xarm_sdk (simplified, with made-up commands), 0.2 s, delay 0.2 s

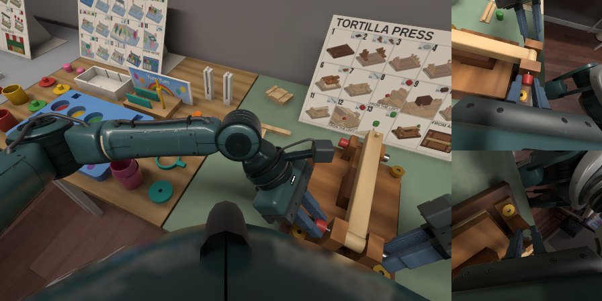R 195 -256 123, -15 62 -77, -76 42 49, 19. L 249 -155 125, -37 -65 -67, -87 48 1, 21. Base. Head 0 51. Camera 105 0 499, 63 0 -78, 0 -100 0
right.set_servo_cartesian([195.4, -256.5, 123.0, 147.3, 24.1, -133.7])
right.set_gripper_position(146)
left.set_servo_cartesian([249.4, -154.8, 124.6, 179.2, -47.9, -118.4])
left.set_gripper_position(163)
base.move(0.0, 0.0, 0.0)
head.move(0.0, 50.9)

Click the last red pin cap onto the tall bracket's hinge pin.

right.set_servo_cartesian([195.2, -256.6, 122.9, 147.3, 24.1, -133.8])
right.set_gripper_position(3)
left.set_servo_cartesian([245.8, -158.9, 125.6, 179.0, -47.9, -118.3])
left.set_gripper_position(4)
base.move(0.0, -0.1, 0.0)
